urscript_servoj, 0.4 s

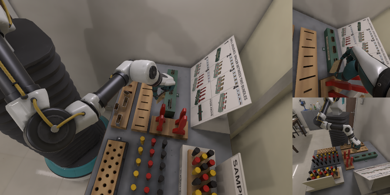R joints -18 51 109 27 -52 22, 389 -458 127, -1 -14 -99, 100 -4 -1, 32, tips 15 14 125, 15 77 125, 6 44 63, -10 43 56, -22 42 51. Torso joints 450. Base. Camera 14 -706 704, 43 39 -81, 70 -71 3
servoj([-0.3148, 0.8948, 1.9073, 0.4762, -0.9131, 0.3903])
rq_move(169)
set_thumb([0.015, 0.014, 0.125])
set_index([0.015, 0.077, 0.125])
set_middle([0.006, 0.044, 0.063])
set_ring([-0.010, 0.043, 0.056])
set_little([-0.022, 0.042, 0.051])
set_torso([0.450])
set_base([0.000, 0.000, 0.0000])

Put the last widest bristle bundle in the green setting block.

servoj([-0.1875, 0.9603, 1.7487, 0.9212, -0.8393, -0.1999])
rq_move(209)
set_thumb([0.017, 0.037, 0.121])
set_index([0.017, 0.056, 0.121])
set_middle([0.006, 0.045, 0.063])
set_little([-0.021, 0.041, 0.052])
set_base([0.000, 0.000, 0.0003])
